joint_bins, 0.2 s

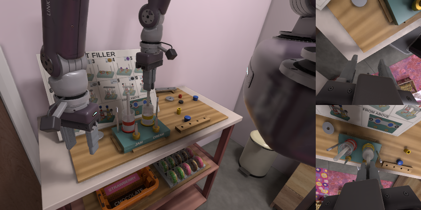R joints -14 45 17 97 0 21 15, 447 -90 207, 0 0 -100, -1 -100 0, 10. L joints 0 46 43 71 0 20 -70, 465 189 125, 1 0 -100, -94 -34 -1, 54. Torso joints 889. Base. Camera 148 371 438, 42 -76 -49, -85 -52 7

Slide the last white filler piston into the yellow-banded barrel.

128 138 132 122 131 119 123 0 128 128 128 128 128 128 128 147 128 128 128 128
